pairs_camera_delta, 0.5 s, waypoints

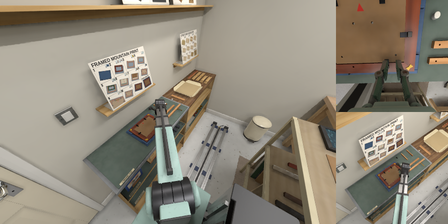R -86 96 1055, -11 69 71, 55 -55 62, 20. Base. Head -56 42. Camera 840, 0 -74 -67

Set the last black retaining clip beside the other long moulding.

position x=-4 y=-40 z=+3 rotation rx=-5.9 ry=+12.8 rz=+17.8 grip=+4 | base forward=+0 left=+0 turn_left=+0.0
